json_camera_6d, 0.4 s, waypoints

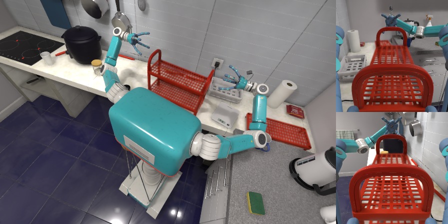R 357 -213 973, -88 -41 22, 26 -4 96, 126, tips 0 -71 124, 72 0 123, 0 72 123, -72 0 123. L -164 -473 1085, 88 42 -22, -27 5 -96, 126, tips 0 72 123, 73 0 123, 0 -72 123, -73 0 123. Base. Camera 971, 9 -61 -79
{"right": {"position": [0.357, -0.213, 0.973], "rotation": [0.391, -0.909, -0.145, 0.263, -0.040, 0.964], "gripper": 0.126, "thumb": [0.000, -0.071, 0.124], "index": [0.072, 0.000, 0.123], "middle": [0.000, 0.072, 0.123], "ring": [-0.072, 0.000, 0.123]}, "left": {"position": [-0.164, -0.473, 1.085], "rotation": [0.394, -0.906, -0.154, -0.267, 0.047, -0.962], "gripper": 0.126, "thumb": [0.000, 0.072, 0.123], "index": [0.073, 0.000, 0.123], "middle": [0.000, -0.072, 0.123], "ring": [-0.073, 0.000, 0.123]}, "base": [0.000, 0.000, 0.000]}

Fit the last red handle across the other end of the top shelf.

{"right": {"position": [0.368, -0.211, 0.966], "rotation": [0.390, -0.909, -0.144, 0.261, -0.040, 0.964], "gripper": 0.126, "thumb": [0.000, -0.073, 0.123], "index": [0.072, 0.000, 0.123], "middle": [0.000, 0.073, 0.123], "ring": [-0.073, 0.000, 0.123]}, "left": {"position": [-0.173, -0.485, 1.078], "rotation": [0.394, -0.906, -0.153, -0.266, 0.047, -0.963], "gripper": 0.126, "thumb": [0.000, 0.073, 0.123], "index": [0.073, 0.000, 0.124], "middle": [0.000, -0.073, 0.123], "ring": [-0.073, 0.000, 0.124]}, "base": [0.000, 0.000, 0.000]}
